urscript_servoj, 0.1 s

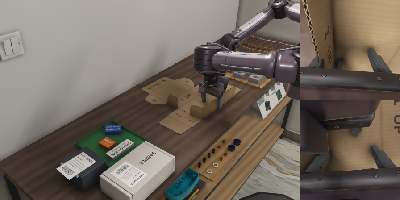R joints 95 30 -124 92 -39 11 69, 496 -68 18, 3 35 -94, 100 -9 0, 88. L joints 85 14 -108 84 -60 3 65, 469 -22 17, -2 -21 -98, 100 -7 -1, 79. Torso joints 741. Base. Camera -76 1151 823, 53 -66 -53, -79 -62 -1
servoj([1.6585, 0.5209, -2.1724, 1.6123, -0.6806, 0.1879, 1.2104]) # right
rq_move(52) # right
servoj([1.4821, 0.2526, -1.8810, 1.4584, -1.0428, 0.0476, 1.1381]) # left
rq_move(72) # left
set_torso([0.741])
set_base([0.000, 0.000, 0.0000])

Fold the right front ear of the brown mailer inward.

servoj([1.7534, 0.5473, -2.1718, 1.6886, -0.7744, 0.2007, 1.2426]) # right
rq_move(144) # right
servoj([1.4675, 0.2383, -1.8897, 1.4201, -1.0425, 0.0725, 1.1212]) # left
rq_move(71) # left
set_torso([0.740])
set_base([0.000, 0.000, -0.0005])
